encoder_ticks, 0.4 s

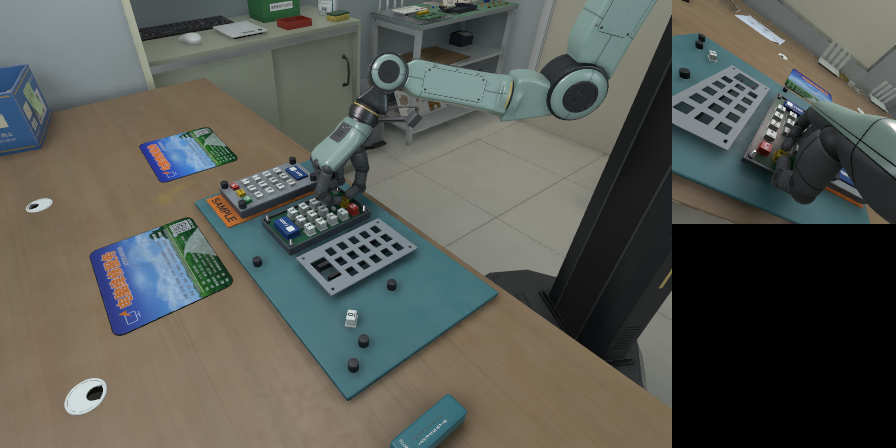R joints 10 6 95 25 -72 -36, 592 14 31, -2 6 -100, 90 44 1, 3, tips 23 40 127, 24 69 130, 8 54 77, -13 50 68. Torso joints 669. Base. Camera 656 705 522, -6 -78 -62, -100 9 -2
2160,2115,3123,2331,1231,1636,3,23,40,127,24,69,130,8,54,77,-13,50,68,669,0,0,2048

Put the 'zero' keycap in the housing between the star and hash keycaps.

2154,2113,3146,2323,1217,1656,7,23,38,128,23,74,130,8,54,84,-13,49,74,670,0,0,2048
